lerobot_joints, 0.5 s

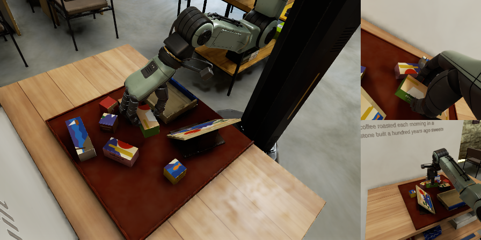R joints -28 11 102 -10 -77 16, 591 248 110, 1 0 -100, 98 19 1, 38, tips 19 28 148, 30 86 149, 9 85 150, -13 52 68. Torso joints 670. Base. Camera 667 674 591, -26 -61 -75, -96 28 10
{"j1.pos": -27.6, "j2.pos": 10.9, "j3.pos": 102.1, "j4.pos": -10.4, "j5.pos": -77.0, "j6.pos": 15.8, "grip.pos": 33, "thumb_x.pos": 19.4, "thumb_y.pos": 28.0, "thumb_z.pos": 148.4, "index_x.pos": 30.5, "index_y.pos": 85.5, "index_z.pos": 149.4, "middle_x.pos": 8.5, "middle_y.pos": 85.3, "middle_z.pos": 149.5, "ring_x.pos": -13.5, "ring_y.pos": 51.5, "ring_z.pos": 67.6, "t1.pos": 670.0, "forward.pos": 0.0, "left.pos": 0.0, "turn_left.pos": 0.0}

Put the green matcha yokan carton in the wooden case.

{"j1.pos": -10.1, "j2.pos": 0.1, "j3.pos": 115.3, "j4.pos": 8.5, "j5.pos": -79.3, "j6.pos": -12.8, "grip.pos": 21, "thumb_x.pos": 20.2, "thumb_y.pos": 38.3, "thumb_z.pos": 146.3, "index_x.pos": 29.8, "index_y.pos": 80.9, "index_z.pos": 148.6, "middle_x.pos": 8.3, "middle_y.pos": 80.0, "middle_z.pos": 147.9, "ring_x.pos": -13.5, "ring_y.pos": 52.3, "ring_z.pos": 67.4, "t1.pos": 670.1, "forward.pos": -0.2, "left.pos": 0.0, "turn_left.pos": 0.0}
